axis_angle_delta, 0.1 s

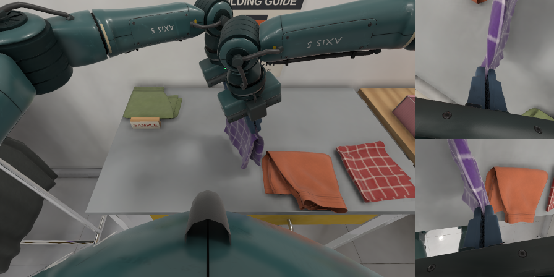R 427 -108 974, 9 -29 -95, 26 -92 30, 3. L 547 -69 973, 9 -29 -95, -26 92 -30, 3. Base. Head 0 50. Camera 106 0 1313, 64 0 -76, 0 -100 0

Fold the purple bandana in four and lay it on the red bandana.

right position: 0.3 -2.8 0.3; rotation: -0.86 -0.12 0.49 4.1; gripper: 0.3
left position: 0.3 -2.3 0.4; rotation: -0.79 -0.23 0.57 4.4; gripper: 0.3
base: 0.0 0.0 0.0
